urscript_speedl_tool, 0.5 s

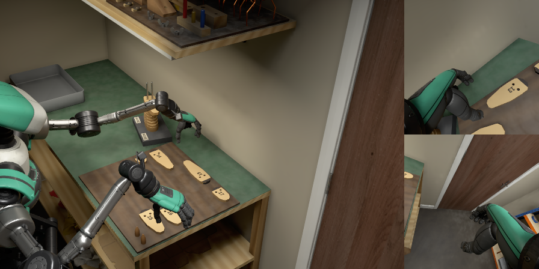R -57 970 995, 1 100 0, 100 -1 5, 61, tips 15 9 124, 21 85 126, 4 85 125, -12 86 122, -28 88 109. L -23 1093 1606, 3 100 0, -85 3 -53, 74, tips 14 -2 125, 24 -92 125, 6 -91 126, -10 -40 66, -22 -39 60. Base. Camera 1248, 2 56 83, 100 -3 0

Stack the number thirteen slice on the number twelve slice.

speedl(in_tool([0.000, 0.000, 0.000, 0.00, 0.00, 0.00]), a=5) # right
rq_move(90) # right
set_thumb([0.000, 0.000, 0.000]) # right
set_index([0.000, 0.000, 0.000]) # right
set_middle([0.000, 0.000, 0.000]) # right
set_ring([0.000, 0.000, 0.000]) # right
set_little([0.000, 0.000, 0.000]) # right
speedl(in_tool([0.123, 0.002, 0.155, 0.00, -0.03, -0.07]), a=5) # left
rq_move(58) # left
set_thumb([0.000, 0.000, 0.000]) # left
set_index([0.000, 0.000, 0.000]) # left
set_middle([0.000, 0.000, 0.000]) # left
set_ring([0.000, 0.000, 0.000]) # left
set_little([0.000, 0.000, 0.000]) # left
set_base([0.000, 0.000, 0.000])
